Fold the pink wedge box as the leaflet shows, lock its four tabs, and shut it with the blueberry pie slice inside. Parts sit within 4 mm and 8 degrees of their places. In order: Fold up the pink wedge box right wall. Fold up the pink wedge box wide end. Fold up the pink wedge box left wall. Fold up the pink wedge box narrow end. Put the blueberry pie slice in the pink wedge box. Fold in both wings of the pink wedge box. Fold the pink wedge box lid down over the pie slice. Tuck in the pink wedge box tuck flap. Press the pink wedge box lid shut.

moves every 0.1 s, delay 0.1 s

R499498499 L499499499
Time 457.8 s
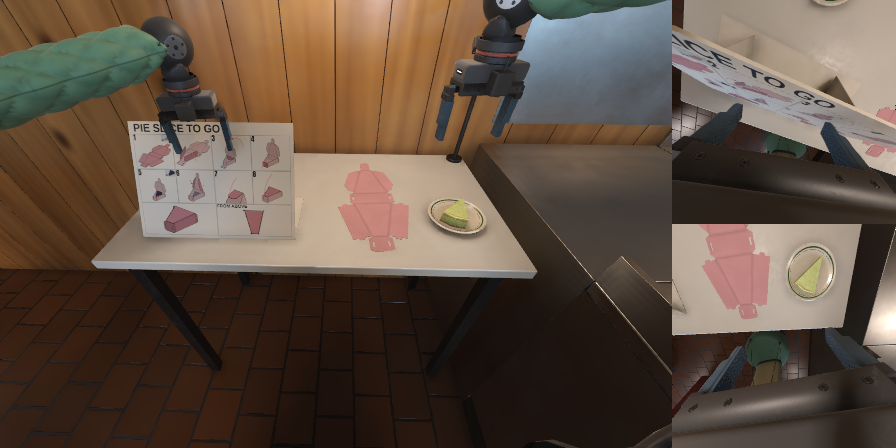C542 R568556383500600500599500515110e661478299 L421575407500600500599500515110e338538313

R499497499 L500498499
R500494498e495495507 L500495498e503498504
R500490498e495490507 L500490498e503494504
R500486498e495485508 L499485498e503489504
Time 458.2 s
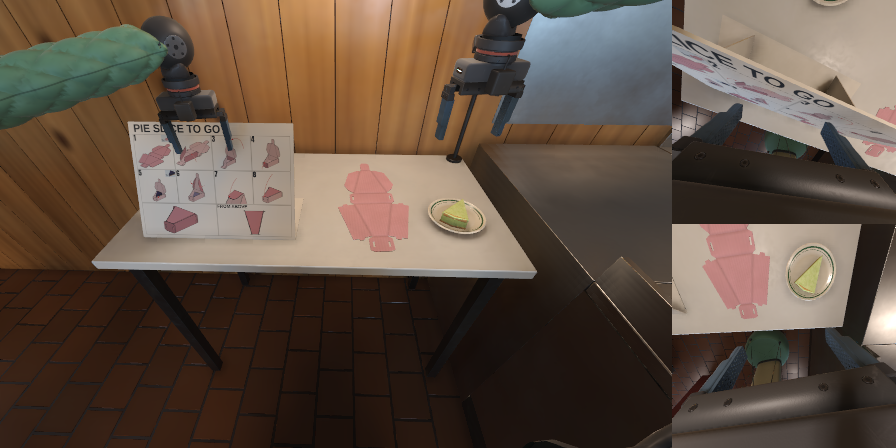C542 R568555383500600500599500515110e661478299 L421575407500600500599500515110e338538313

R499482499e495482509 L499481499e503485505
R499478499e495479508 L499478499e504482505
R499474499e494476507 L500474499e504480505
R500472498e495476506 L500473499e504480505
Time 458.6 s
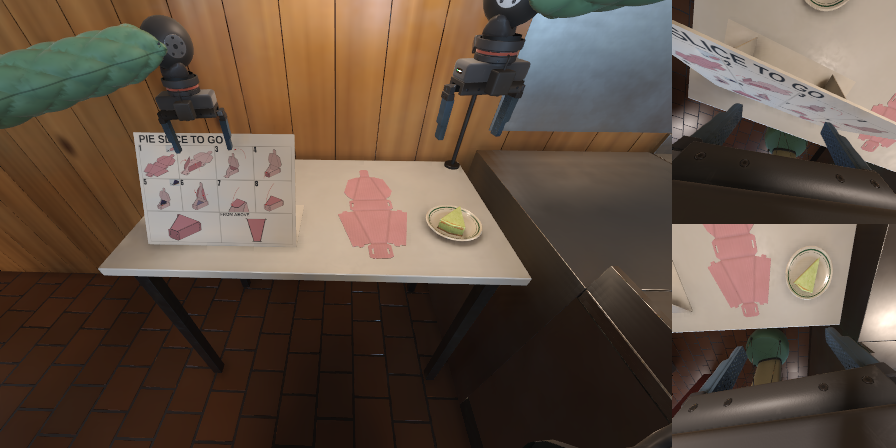C542 R568555383500600500599500515110e661478299 L421575407500600500599500515110e338538313

R500472498e495476507 L499472499e504479505
R499475499e495476508 L499475498e503479504
R499476499e494476508 L499476498e503480504
R499477499e494477508 L500478499e504481505
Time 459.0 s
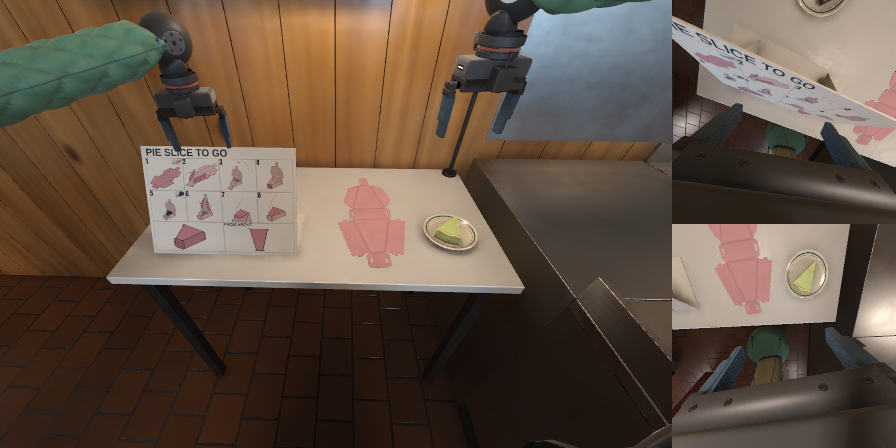C542 R568554383500600500599500515110e661477299 L421574407500600500599500515110e338538313

R499477498e495478507 L500477499e504481505
R499478498e495478508 L500478499e504481505
R500478498e495477508 L499478499e503481504
R500477498e495477508 L499478498e503481504
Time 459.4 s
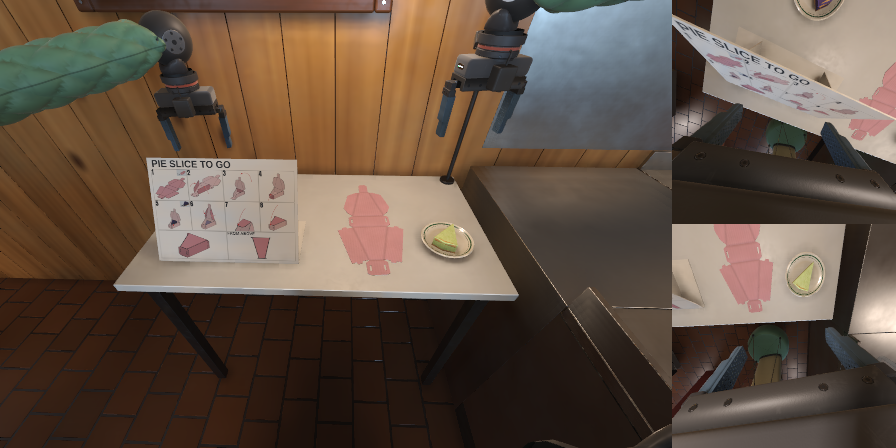C542 R568554383500600500599500515110e661477298 L421574407500600500599500515110e339538313

R499477499e494477508 L499477498e503481504
R499477499e494477508 L499477498e504481505
R499478498e495478508 L499478499e504482505
R499477498e495478508 L500477499e504482505
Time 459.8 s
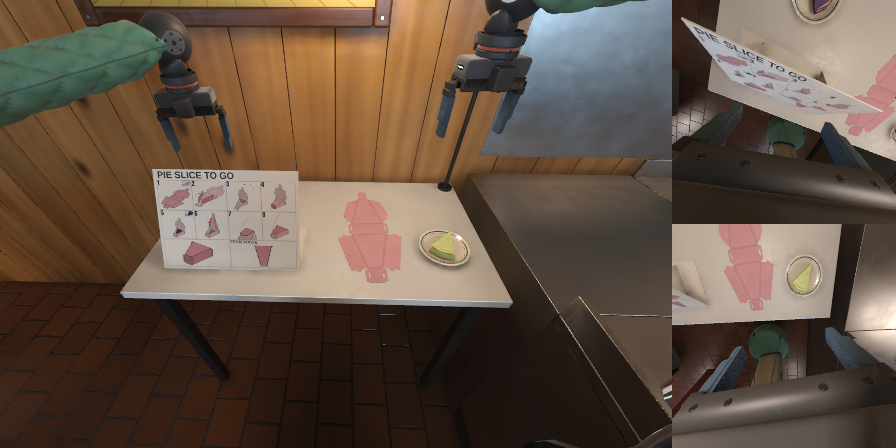C542 R568554383500600500599500515110e661477298 L421574407500600500599500515110e339538313

R499477499e494477508 L500477499e504481505
R500478499e494478508 L499479498e504482505
R500478498e495478508 L499478498e504482505
R499477498e495478508 L499478498e504482505
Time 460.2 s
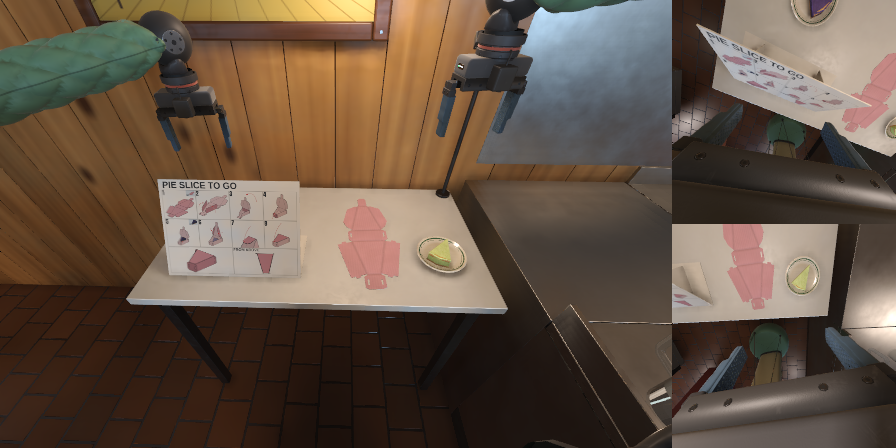C542 R568554383500600500599500515110e661477298 L421573407500600500599500515110e338538313

R499477498e494477509 L500477499e504481505
R499477498e494477509 L499478499e504481505
R500478498e494477509 L499478498e504481505
R500478499e494477509 L499478498e504481505
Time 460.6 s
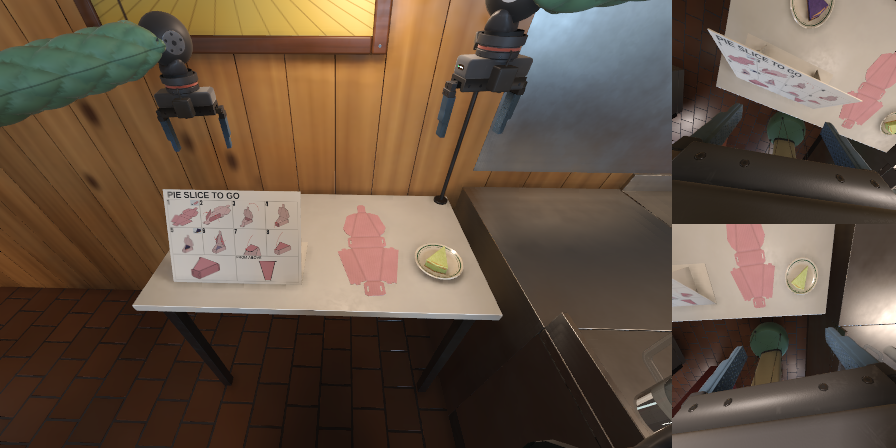C542 R568554383500600500599500515110e661479298 L421574407500600500599500515110e338539312

R499476499e494476509 L500476498e504480505
R499476498e494476509 L500476499e504480505
R499476498e494476508 L499476499e504480505
R499477498e494477508 L499478498e504481505
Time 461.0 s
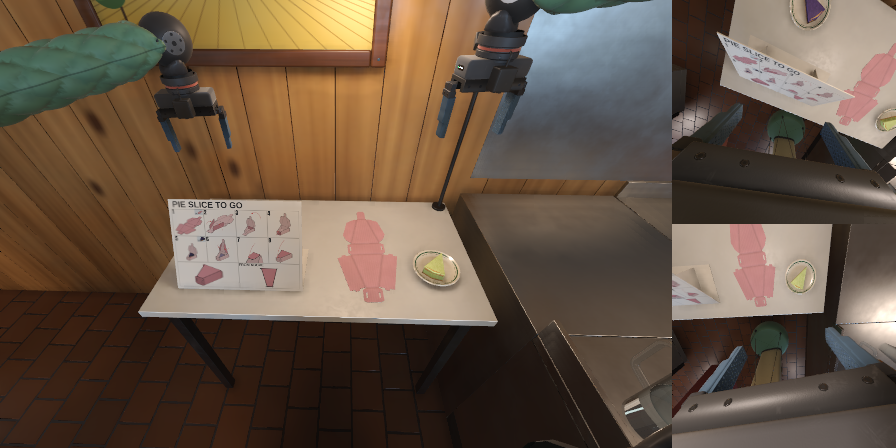C542 R568554383500600500599500515110e661478298 L421574407500600500599500515110e338539312

R499477498e494478509 L499478498e504482505
R499478498e494478509 L499479498e504482506
R500481498e494478510 L499481499e504483505
R500485498e494480510 L500485499e504485505
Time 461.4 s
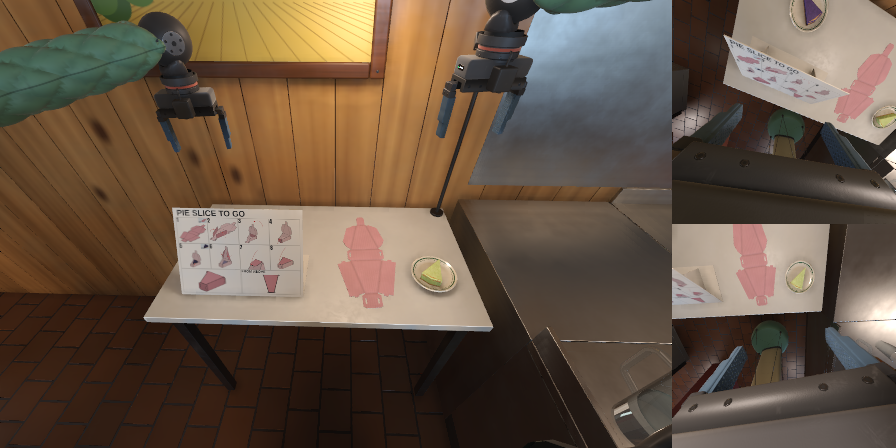C542 R568554383500600500599500515110e661477298 L421574407500600500599500515110e338538312

R499490498e494486510 L500490498e504491505
R499494499 L499495498
hold
hold
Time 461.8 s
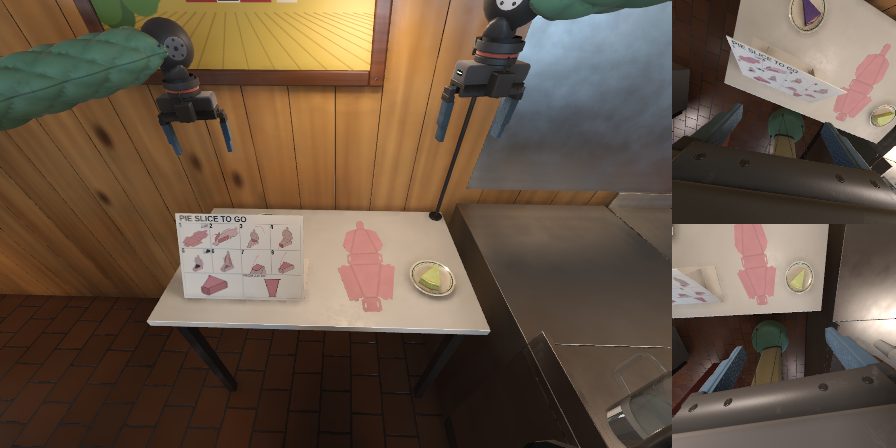C542 R568556383500600500599500515110e661478298 L421576407500600500599500515110e338539312

hold
hold
hold
Le504494504
Le505480502
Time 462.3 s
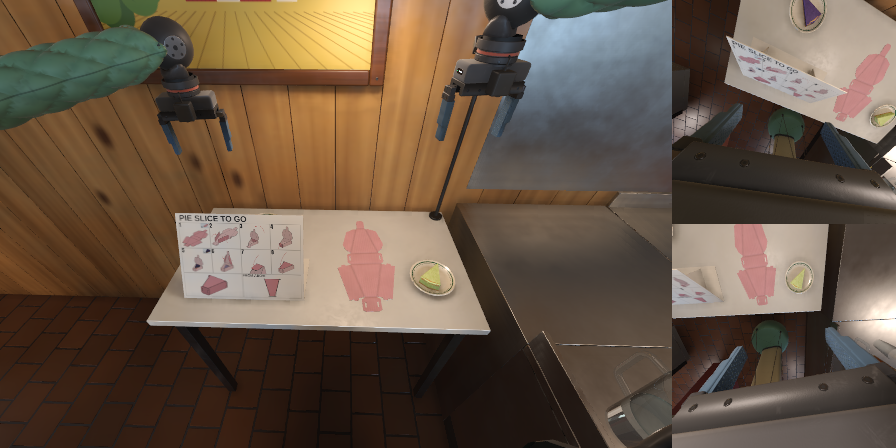C542 R568555383500600500599500515110e661478298 L421575407500600500599500515110e338537312

Le506472501
Le506472500
Le507473501
Le508473501
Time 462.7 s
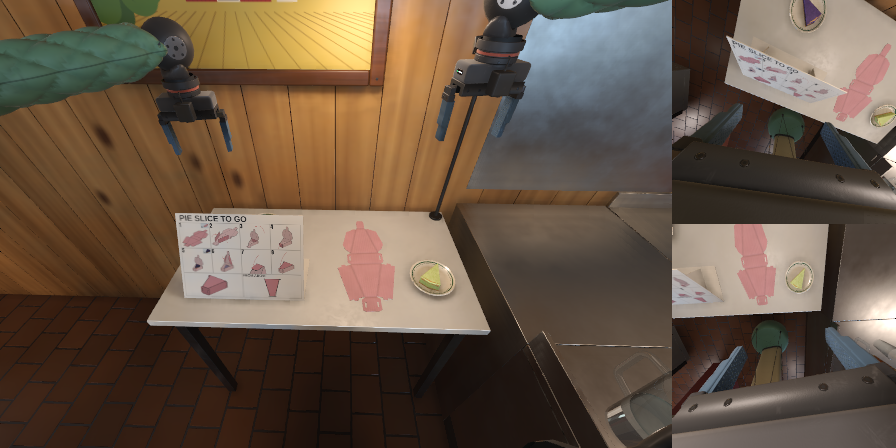C542 R568556383500600500599500515110e661478298 L421576407500600500599500515110e339525310

Le510473502
Le511473502
R499498498 Le512473502
Le513472502
